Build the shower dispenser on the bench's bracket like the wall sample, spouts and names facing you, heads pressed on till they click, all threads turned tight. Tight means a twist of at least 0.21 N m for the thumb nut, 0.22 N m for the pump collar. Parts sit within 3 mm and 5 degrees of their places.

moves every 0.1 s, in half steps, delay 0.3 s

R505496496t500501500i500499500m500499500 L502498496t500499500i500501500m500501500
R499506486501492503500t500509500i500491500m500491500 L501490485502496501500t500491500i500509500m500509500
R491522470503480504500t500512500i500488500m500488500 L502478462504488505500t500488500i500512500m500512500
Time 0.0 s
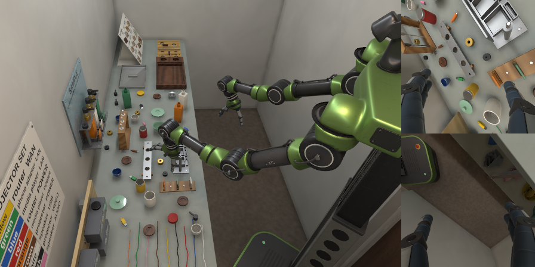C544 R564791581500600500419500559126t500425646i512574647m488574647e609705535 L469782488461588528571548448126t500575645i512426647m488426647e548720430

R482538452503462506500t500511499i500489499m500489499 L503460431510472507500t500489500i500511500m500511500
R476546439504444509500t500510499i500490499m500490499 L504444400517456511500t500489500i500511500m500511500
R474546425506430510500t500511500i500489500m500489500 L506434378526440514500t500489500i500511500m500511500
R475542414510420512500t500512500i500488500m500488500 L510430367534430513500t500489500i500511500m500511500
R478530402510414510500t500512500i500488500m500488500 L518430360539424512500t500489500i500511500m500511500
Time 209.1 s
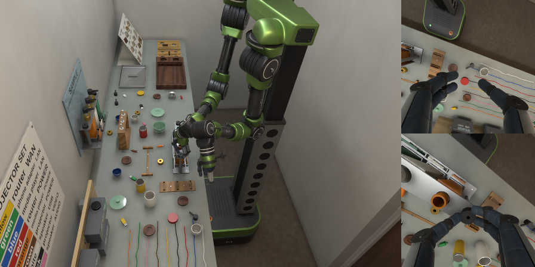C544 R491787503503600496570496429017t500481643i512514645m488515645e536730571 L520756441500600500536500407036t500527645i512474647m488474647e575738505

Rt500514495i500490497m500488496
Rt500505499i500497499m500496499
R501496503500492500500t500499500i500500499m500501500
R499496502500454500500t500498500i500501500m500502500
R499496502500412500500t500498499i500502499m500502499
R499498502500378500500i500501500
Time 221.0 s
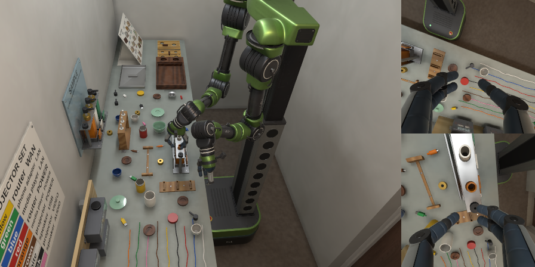C544 R480771508504600500600496496028t500477645i512522647m488522646e538734581 L520756441500600500536500407036t500527645i512474647m488474647e575738505

R354464578499520502500t500499501i500501501m500501501
R353468580499520502500i500502501
R350470581499520502500
R349472583500520500500i500501500m500501500
R349474583500520500500t500499500
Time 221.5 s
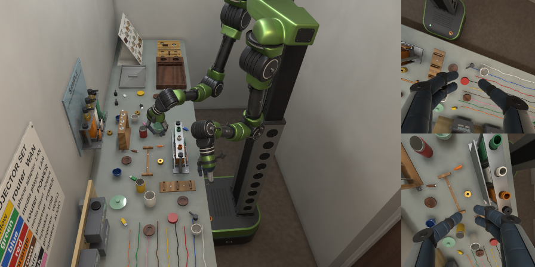C544 R451764523505600499598495483024t500479645i512520647m488521647e526731580 L520756441500600500536500407036t500527645i512474647m488474647e575738505

R349478583500522500500
R352482582501522503500
R359488577501520503500
R374496571501518503500
R402510556499516502500
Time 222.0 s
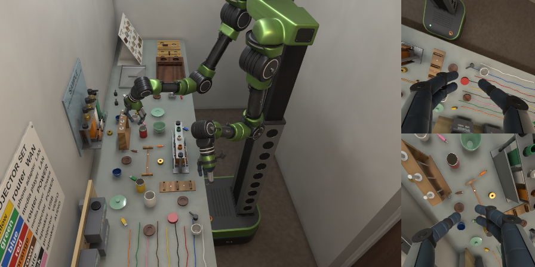C544 R424761537506600498595494470026t500478646i512521647m488521647e509723579 L520756441500600500536500407036t500527645i512474647m488474647e575738505

R430526542499512502500
R459544526
R479558514
R493562505
R499558502
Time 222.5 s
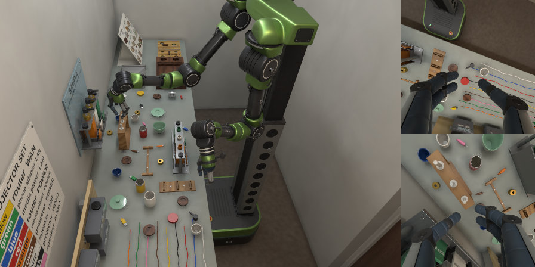C544 R405764548505600498592494461026t500478646i512521647m488521647e496715580 L520756441500600500536500407036t500527645i512474647m488474647e575738505

R501542503
hold
hold
R504502502
hold
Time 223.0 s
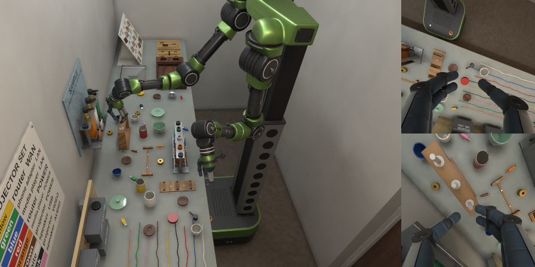C544 R404774548505600498592495460026t500478646i512521647m488521647e496715580 L520756441500600500536500407036t500527645i512474647m488474647e575738505

hold
hold
R504512502500502500500
R504528502
R504538502
R504542502
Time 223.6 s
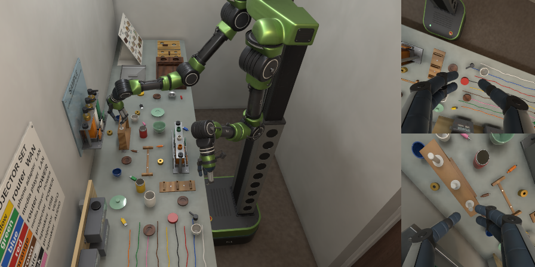C544 R404774548504600498592495460026t500478646i512521647m488521647e496715580 L520756441500600500536500407036t500527645i512474647m488474647e575738505

R504536502
R503528504
R503518504
hold
hold
